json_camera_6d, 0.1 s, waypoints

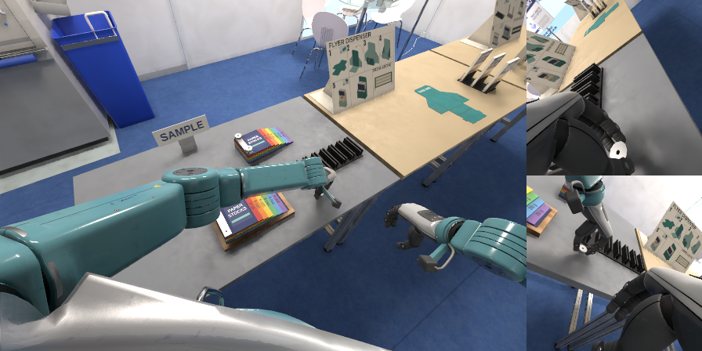R 329 144 538, 0 61 80, -9 -79 60, 39, tips 15 20 124, 21 74 126, 4 74 125. L 191 56 721, 0 61 79, -62 63 -48, 19, tips 15 -29 124, 22 -62 125, 4 -63 125. Base. Camera 638, 0 -61 -79
{"right": {"position": [0.329, 0.144, 0.538], "rotation": [-0.996, 0.073, -0.058, -0.094, -0.792, 0.603], "gripper": 0.039, "thumb": [0.015, 0.020, 0.124], "index": [0.021, 0.074, 0.126], "middle": [0.004, 0.074, 0.125]}, "left": {"position": [0.191, 0.056, 0.721], "rotation": [0.788, 0.489, -0.374, -0.616, 0.626, -0.478], "gripper": 0.019, "thumb": [0.015, -0.029, 0.124], "index": [0.022, -0.062, 0.125], "middle": [0.004, -0.063, 0.125]}, "base": [0.000, 0.000, 0.000]}

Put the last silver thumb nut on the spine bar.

{"right": {"position": [0.329, 0.144, 0.538], "rotation": [-0.995, 0.078, -0.061, -0.099, -0.791, 0.604], "gripper": 0.040, "thumb": [0.015, 0.020, 0.124], "index": [0.021, 0.074, 0.126], "middle": [0.004, 0.075, 0.126]}, "left": {"position": [0.177, 0.043, 0.693], "rotation": [0.784, 0.493, -0.377, -0.621, 0.623, -0.477], "gripper": 0.004, "thumb": [0.016, -0.038, 0.122], "index": [0.021, -0.056, 0.124], "middle": [0.004, -0.060, 0.124]}, "base": [0.000, 0.000, 0.000]}
